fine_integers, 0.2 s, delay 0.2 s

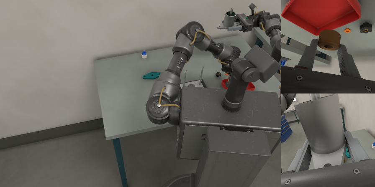R 681 -61 356, -34 94 0, 94 34 0, 58. L 553 -139 120, 55 -33 -77, 51 86 0, 38. Base. Camera -578 223 1172, 66 11 -74, 12 -99 -4
68053,-6134,35576,-9453,-13541,-9475,5787,55253,-13858,12031,6587,23730,-2328,3791,0,0,0

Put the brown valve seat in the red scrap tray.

67941,-6111,35791,-9426,-13523,-9487,4863,55793,-17738,7869,8411,23217,-3019,2880,2,0,0
